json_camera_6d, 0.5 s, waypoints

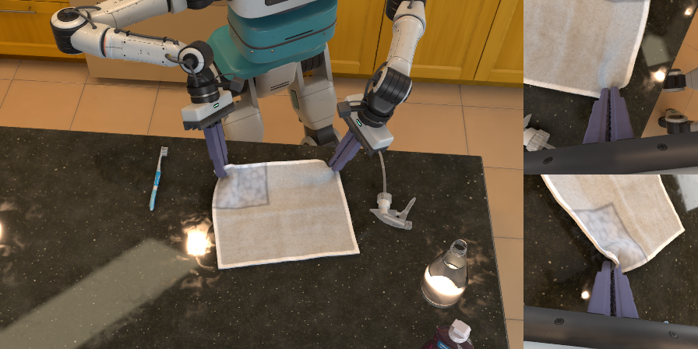R -88 -10 1519, 19 92 35, -53 40 -75, 3. L 169 -24 1526, -34 58 74, -47 -79 40, 3. Camera 2158, 0 -61 -80
{"right": {"position": [-0.088, -0.010, 1.519], "rotation": [0.829, 0.041, -0.558, -0.525, 0.401, -0.751], "gripper": 0.003}, "left": {"position": [0.169, -0.024, 1.526], "rotation": [-0.815, 0.207, -0.542, -0.468, -0.787, 0.402], "gripper": 0.003}}

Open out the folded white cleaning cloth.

{"right": {"position": [-0.092, -0.028, 1.555], "rotation": [0.839, 0.076, -0.539, -0.516, 0.429, -0.742], "gripper": 0.003}, "left": {"position": [0.165, -0.041, 1.560], "rotation": [-0.839, 0.261, -0.478, -0.431, -0.855, 0.290], "gripper": 0.003}}
